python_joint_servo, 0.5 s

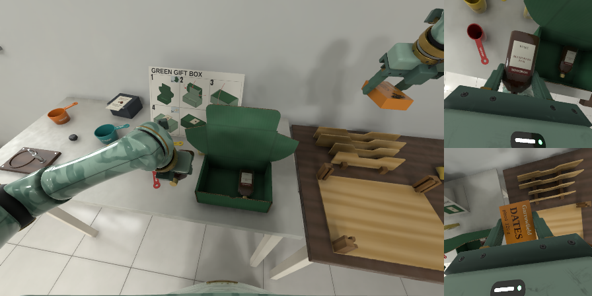R joints 64 50 -26 93 110 -140 81, 536 -415 1225, 39 -6 -92, -14 -99 0, 56. L joints 51 36 -62 126 83 -123 107, 415 127 1037, 39 -5 -92, -13 -99 0, 55. Torso joints 441. Base. Head 0 49. Camera 113 -1 1476, 66 0 -75, 0 -100 0
right.servo_j([1.116, 0.878, -0.462, 1.625, 1.920, -2.449, 1.405])
right.gripper.move(0.056)
left.servo_j([0.884, 0.622, -1.090, 2.194, 1.449, -2.154, 1.869])
left.gripper.move(0.055)
torso.move(0.441)
base.move(0.000, 0.000, 0.000)
head.move(0.002, 0.850)

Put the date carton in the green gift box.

right.servo_j([1.118, 0.879, -0.463, 1.625, 1.924, -2.449, 1.407])
right.gripper.move(0.046)
left.servo_j([0.987, 0.248, -1.244, 2.007, 1.497, -2.329, 2.147])
left.gripper.move(0.045)
